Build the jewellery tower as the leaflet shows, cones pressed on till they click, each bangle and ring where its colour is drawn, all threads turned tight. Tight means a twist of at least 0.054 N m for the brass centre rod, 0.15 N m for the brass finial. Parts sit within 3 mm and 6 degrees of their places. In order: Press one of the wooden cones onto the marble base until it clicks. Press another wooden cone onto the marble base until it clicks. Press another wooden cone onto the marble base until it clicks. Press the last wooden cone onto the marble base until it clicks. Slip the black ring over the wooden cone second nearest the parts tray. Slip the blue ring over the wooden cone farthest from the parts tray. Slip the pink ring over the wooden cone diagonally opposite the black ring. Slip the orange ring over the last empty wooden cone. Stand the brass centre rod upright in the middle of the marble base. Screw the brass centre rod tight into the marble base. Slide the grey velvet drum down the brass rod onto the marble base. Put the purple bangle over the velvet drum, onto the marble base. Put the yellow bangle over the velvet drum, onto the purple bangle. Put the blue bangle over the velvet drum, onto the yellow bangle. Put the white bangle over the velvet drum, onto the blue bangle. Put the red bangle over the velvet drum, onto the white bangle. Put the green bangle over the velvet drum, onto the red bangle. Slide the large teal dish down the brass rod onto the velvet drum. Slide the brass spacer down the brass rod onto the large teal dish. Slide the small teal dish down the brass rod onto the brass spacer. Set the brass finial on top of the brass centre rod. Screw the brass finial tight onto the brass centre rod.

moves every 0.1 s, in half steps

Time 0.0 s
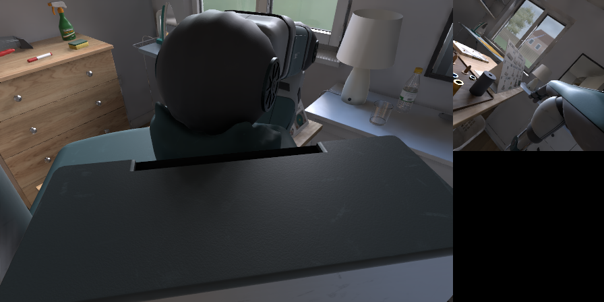C538 R526643382516588545539453579096t515488623i521606624m504606625e535547392

hold
B500500497
B500500490
B499500480
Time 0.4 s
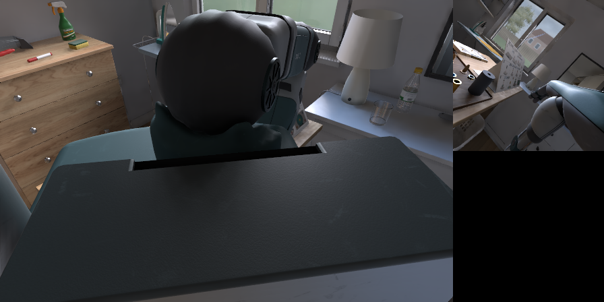C538 R528643382516588545540453579096t515488623i521606624m504606625e536547391

B498500470
R502500499 B498500460
B498500451
B497500442
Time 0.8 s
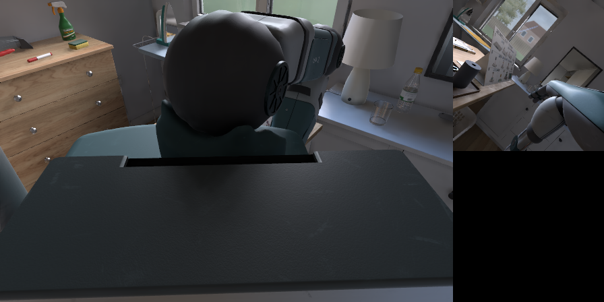C538 R538643377522588542549453573096t515488623i521606624m504606625e546547387

B496500435
B496500429
B496500424
B496500420
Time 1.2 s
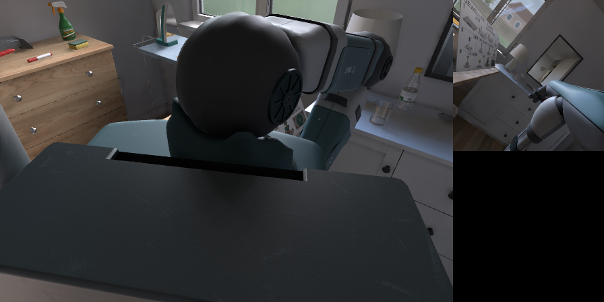C538 R553643367530588537563453561096t515488623i521606624m504606625e562547375

B496500417
R502500499 B496500416
B496500415
B496500416
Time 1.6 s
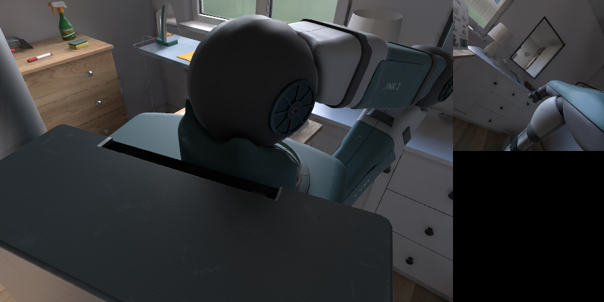C538 R568643352538588528576453544096t515488623i521606624m504606625e579547357

R500500500500500500500 B496500418
B496500422
B496500426
B496500432
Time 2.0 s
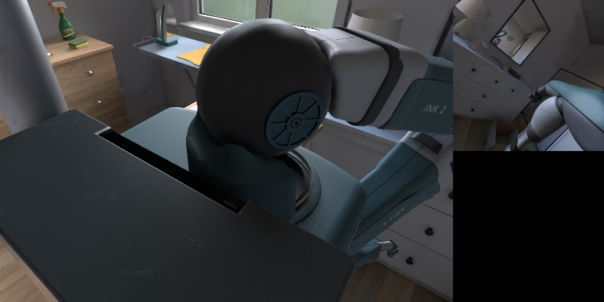C538 R578643335543588519584453526096t515488623i521606624m504606625e590547338

B497500440
B498500448
B498500457
B498500466
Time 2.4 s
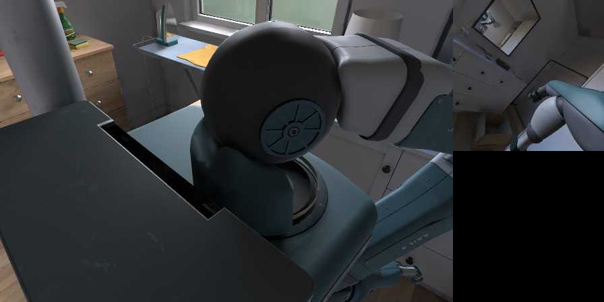C538 R582643323546588513587453514096t515488623i521606624m504606625e595547323

B498500476
R498498501 B499500485
B501500495
B506500500
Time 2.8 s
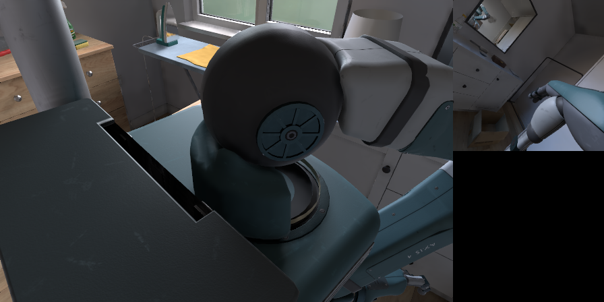C538 R583643320546588511587453511096t515488623i521606624m504606625e596547318

B514500502
R501502502 B523500502
B532500502
B540500502
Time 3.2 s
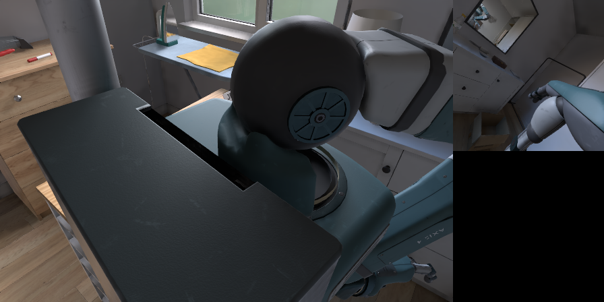C538 R591643327546588511587453511096t515488623i521606624m504606625e602547324

B547500502
B553500502
B559500502
B564501503
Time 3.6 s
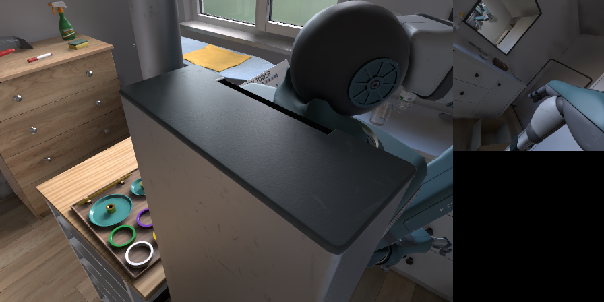C538 R607643343546588512587453511096t515488623i521606624m504606625e618547339

B568501503
B571500501
B574500499
B575500501
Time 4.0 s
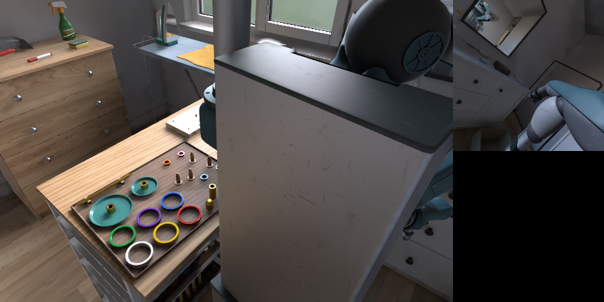C538 R629643364546588512587453512096t515488623i521606624m504606625e639547359

B574500502
B573500502
B571500502
B567500502
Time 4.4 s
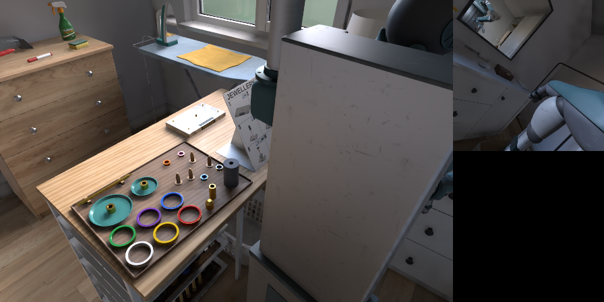C538 R651643385546588512587453512096t515488623i521606624m504606625e661547380

B563500501
B558500501
B552500501
B544500501
